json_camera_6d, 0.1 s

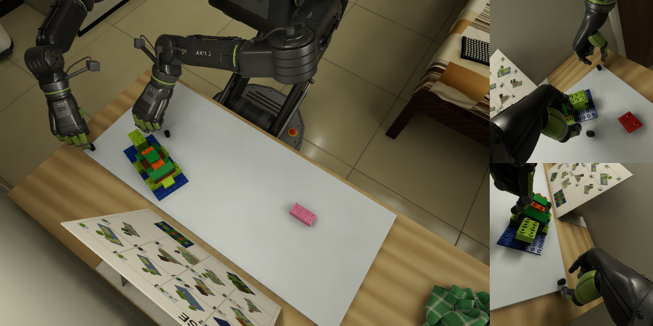R -435 -68 940, -3 46 89, 29 85 -44, 19, tips 15 23 124, 15 70 126, 6 44 74, -10 40 66, -22 39 59. L -249 -107 928, -3 47 88, 62 -69 38, 18, tips 15 -24 125, 15 -71 126, 6 -43 74, -10 -40 66, -21 -39 60. Base. Camera 877, 3 -46 -89
{"right": {"position": [-0.435, -0.068, 0.940], "rotation": [0.956, -0.245, 0.161, 0.291, 0.851, -0.437], "gripper": 0.019, "thumb": [0.015, 0.023, 0.124], "index": [0.015, 0.070, 0.126], "middle": [0.006, 0.044, 0.074], "ring": [-0.010, 0.040, 0.066], "little": [-0.022, 0.039, 0.059]}, "left": {"position": [-0.249, -0.107, 0.928], "rotation": [-0.785, -0.557, 0.269, 0.618, -0.685, 0.384], "gripper": 0.018, "thumb": [0.015, -0.024, 0.125], "index": [0.015, -0.071, 0.126], "middle": [0.006, -0.043, 0.074], "ring": [-0.010, -0.040, 0.066], "little": [-0.021, -0.039, 0.060]}, "base": [0.000, 0.000, 0.000]}

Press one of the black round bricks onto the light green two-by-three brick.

{"right": {"position": [-0.435, -0.067, 0.940], "rotation": [0.956, -0.245, 0.161, 0.291, 0.852, -0.435], "gripper": 0.018, "thumb": [0.015, 0.023, 0.124], "index": [0.015, 0.070, 0.126], "middle": [0.005, 0.044, 0.074], "ring": [-0.010, 0.040, 0.066], "little": [-0.021, 0.039, 0.060]}, "left": {"position": [-0.232, -0.110, 0.952], "rotation": [-0.859, -0.462, 0.219, 0.511, -0.753, 0.415], "gripper": 0.019, "thumb": [0.015, -0.024, 0.125], "index": [0.015, -0.070, 0.126], "middle": [0.006, -0.043, 0.074], "ring": [-0.010, -0.040, 0.065], "little": [-0.022, -0.039, 0.059]}, "base": [0.000, 0.000, 0.000]}
